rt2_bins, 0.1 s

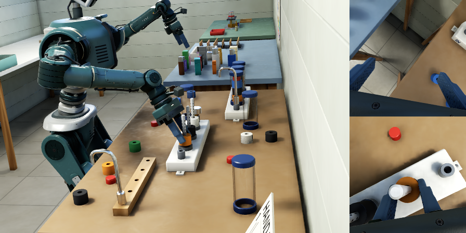R 487 -376 76, 49 -12 -86, -26 -97 -1, 36. L 345 504 234, 37 18 -91, 44 -90 0, 110. Base. Camera 753 -1750 588, -20 93 -30, 98 18 -8

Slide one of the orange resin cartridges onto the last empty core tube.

0 128 128 128 128 128 128 184 128 128 128 128 128 128 0 128 128 128
